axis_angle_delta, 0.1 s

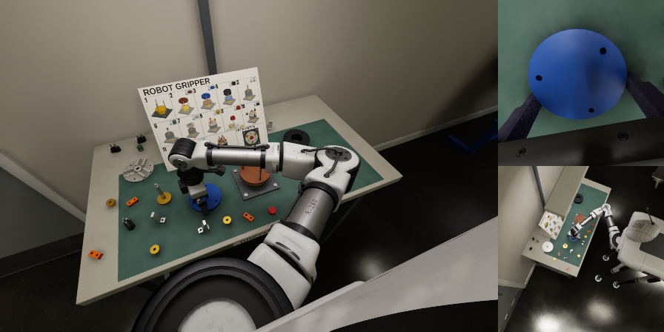R 630 1 862, 0 0 -100, -100 -8 0, 108. Base. Head -21 51. Camera 241 -27 1472, 59 -22 -78, -36 -93 0

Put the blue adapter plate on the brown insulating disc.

position: 0.0 0.0 0.7; rotation: 0.92 -0.15 -0.35 0.1; gripper: 9.8
base: 0.0 0.0 0.0
